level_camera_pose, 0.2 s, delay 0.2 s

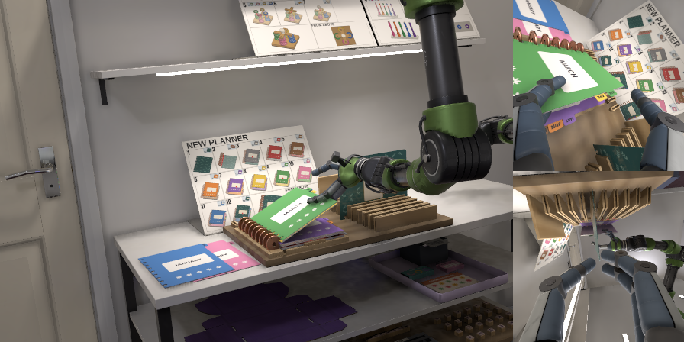R 526 349 1710, -86 21 -46, 47 -2 -88, 7, tips 0 -13 145, 12 12 146, -12 11 146. L 134 374 1500, -80 41 43, 16 -54 82, 96, tips 0 57 146, 12 -55 147, -12 -57 146. Base. Camera 1295, -2 21 98, 100 8 0
R632587677414521454547498412007t500500500i500500500m500500500 L533593625420541543516446582096t500500500i500500500m500500500 B500500500

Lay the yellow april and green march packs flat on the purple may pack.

Rt500501500i500499500 L536597625419538545521448583099i500487497m500505501
